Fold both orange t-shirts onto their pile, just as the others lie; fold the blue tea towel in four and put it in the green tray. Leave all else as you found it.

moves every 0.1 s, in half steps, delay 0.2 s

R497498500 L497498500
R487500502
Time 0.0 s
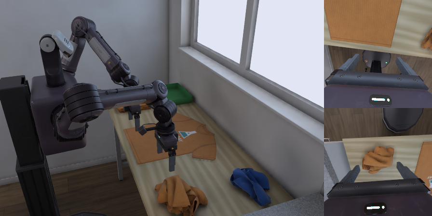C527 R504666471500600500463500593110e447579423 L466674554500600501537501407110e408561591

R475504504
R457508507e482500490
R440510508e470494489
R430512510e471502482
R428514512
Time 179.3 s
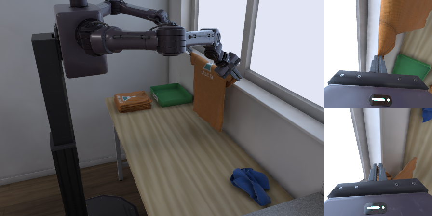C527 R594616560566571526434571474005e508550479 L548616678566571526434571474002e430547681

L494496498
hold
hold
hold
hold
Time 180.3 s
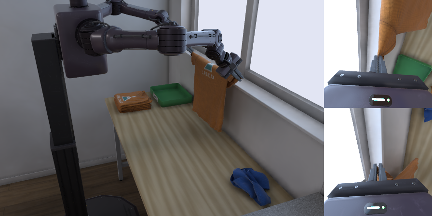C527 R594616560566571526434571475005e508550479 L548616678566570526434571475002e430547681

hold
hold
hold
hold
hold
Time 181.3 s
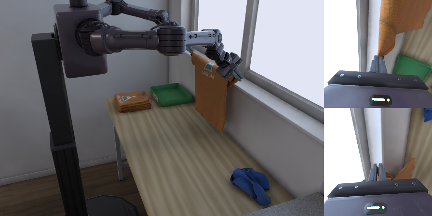C527 R594616560566571526434571475005e508550479 L548616678566570526434571475002e430547681

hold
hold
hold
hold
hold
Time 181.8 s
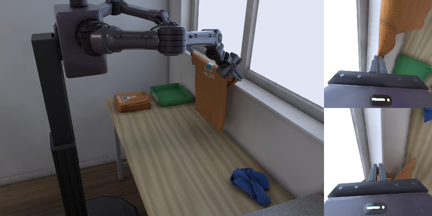C527 R594616560566571526434571475005e508550479 L548616678566570526434571475002e430547681

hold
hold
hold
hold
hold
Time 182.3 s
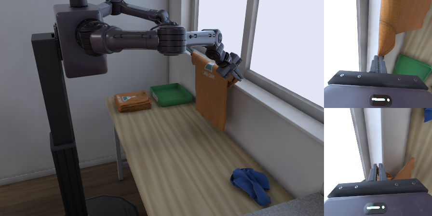C527 R594616560566571526434571475005e508550479 L548616678566570526434571475002e430547681

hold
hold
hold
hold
R497508500 L497508500
R497518500 L497520500
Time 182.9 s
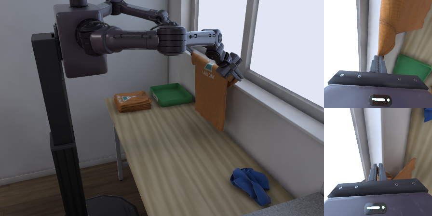C527 R594616560566571526434571475005e508550479 L548616678566570526434571475002e430547681

R496532499 L496534502
R496542499 L496542502e515514495
R496546499498500499500 L493548499499498502500
R493544496 L491544498
R481544491 L480546493500500500500
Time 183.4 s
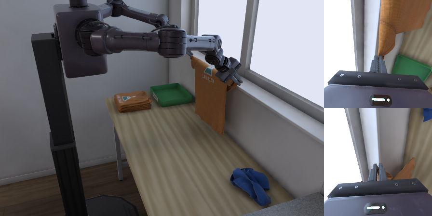C527 R594625560566571526434571474005e509554480 L547625678566571526434571474002e432551680

R468546488 L468546488
R462546485500500500500 L462544485
R461544484e497512492 L459544486
R456548483 L456548483
R455548482 L455550482
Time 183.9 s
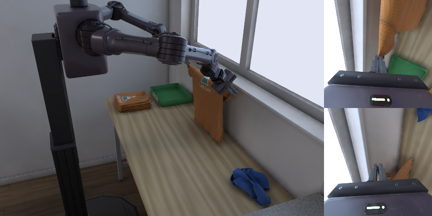C527 R587638558566571525434571474005e507559477 L541638676566571526434570474002e429556682

R451550480 L453550480
R450548478 L449548482e488516505
R446548479 L446546479e489512504
R445548478 L443548477e488514505
R443548477 L440550477e483524504
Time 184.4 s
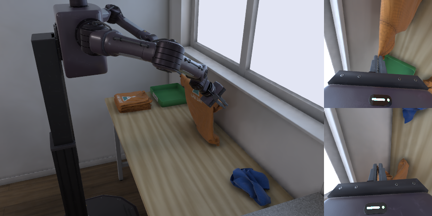C527 R575652553566571525434571474005e504563471 L529652671565571526434570474002e424560684

R442550475 L442550478e476532506
R442548478 L443548480e479532503
R442550478 L442548478e477534501
R443550477 L442550478e479536500
R443548477e487528491 L443550477e486532498
